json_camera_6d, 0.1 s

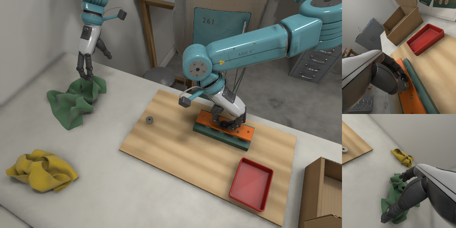R -250 -165 688, 5 57 82, -44 75 -49, 96, tips 15 -12 123, 21 106 124, 4 106 125. L 162 28 592, 5 56 83, -93 -27 24, 23, tips 16 -26 124, 21 -65 126, 4 -63 125. Base. Camera 592, -5 -56 -83
{"right": {"position": [-0.250, -0.165, 0.688], "rotation": [0.898, 0.338, -0.281, -0.438, 0.752, -0.492], "gripper": 0.096, "thumb": [0.015, -0.012, 0.123], "index": [0.021, 0.106, 0.124], "middle": [0.004, 0.106, 0.125]}, "left": {"position": [0.162, 0.028, 0.592], "rotation": [-0.363, 0.781, -0.508, -0.931, -0.275, 0.242], "gripper": 0.023, "thumb": [0.016, -0.026, 0.124], "index": [0.021, -0.065, 0.126], "middle": [0.004, -0.063, 0.125]}, "base": [0.000, 0.000, 0.000]}

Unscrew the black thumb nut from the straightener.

{"right": {"position": [-0.250, -0.165, 0.688], "rotation": [0.898, 0.338, -0.282, -0.438, 0.753, -0.492], "gripper": 0.096, "thumb": [0.015, -0.012, 0.123], "index": [0.021, 0.106, 0.124], "middle": [0.004, 0.106, 0.125]}, "left": {"position": [0.161, 0.028, 0.592], "rotation": [-0.533, 0.715, -0.453, -0.844, -0.418, 0.335], "gripper": 0.026, "thumb": [0.016, -0.025, 0.124], "index": [0.021, -0.067, 0.126], "middle": [0.004, -0.065, 0.125]}, "base": [0.000, 0.000, 0.000]}
